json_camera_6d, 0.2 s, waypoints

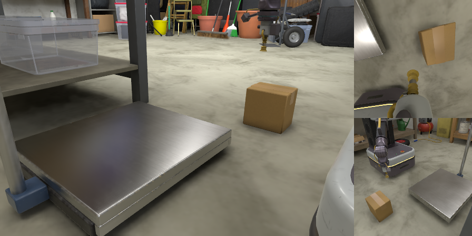R 297 -230 901, -1 93 38, 64 -29 71, 40. Camera 437, 0 -93 -38
{"arm": {"position": [0.297, -0.230, 0.901], "rotation": [-0.767, -0.248, 0.592, 0.641, -0.285, 0.712], "gripper": 0.040}}

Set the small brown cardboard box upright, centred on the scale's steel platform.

{"arm": {"position": [0.338, -0.236, 0.947], "rotation": [-0.767, -0.247, 0.592, 0.642, -0.289, 0.711], "gripper": 0.040}}
